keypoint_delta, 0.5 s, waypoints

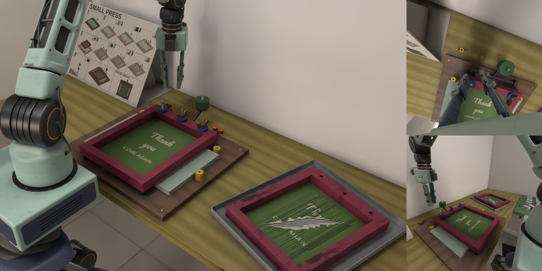R -82 668 1300, 0 100 -1, 100 0 -9, 31. Base. Camera 1621, 2 56 83, 100 -3 0

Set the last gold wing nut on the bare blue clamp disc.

R482508557511500463487500538
